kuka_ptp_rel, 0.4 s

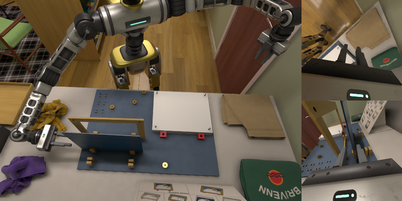R joints 12 54 2 45 -51 99 -107, 404 -457 940, 41 89 -21, 91 -42 1, 30. L joints 116 72 -104 81 -84 102 -70, 431 479 1129, 0 0 -100, 98 20 0, 26. Torso joints 480. Base. Camera 786 -208 1726, -48 19 -86, 37 93 0

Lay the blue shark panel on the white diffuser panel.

R: PTP_REL {A1 -1.99, A2 -1.54, A3 -2.59, A4 6.81, A5 1.88, A6 -6.62, A7 2.10}
